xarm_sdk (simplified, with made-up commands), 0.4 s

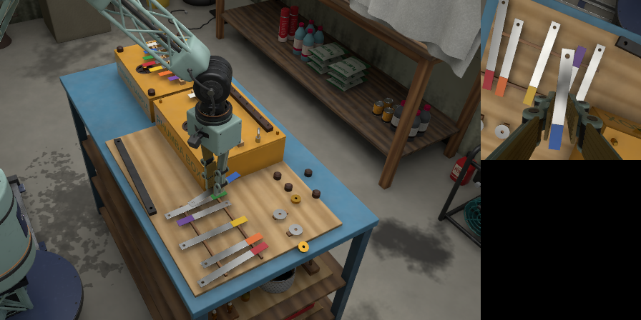R 638 -413 134, 0 -1 -100, -23 97 -1, 20. Base. Camera 206 -1215 1072, 39 62 -68, 86 -51 3
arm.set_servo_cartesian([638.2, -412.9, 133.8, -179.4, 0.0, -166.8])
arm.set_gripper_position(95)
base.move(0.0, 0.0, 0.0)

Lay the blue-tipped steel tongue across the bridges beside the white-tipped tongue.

arm.set_servo_cartesian([679.6, -336.1, 185.6, -180.0, 0.0, -131.3])
arm.set_gripper_position(58)
base.move(-0.1, 0.2, 0.0)
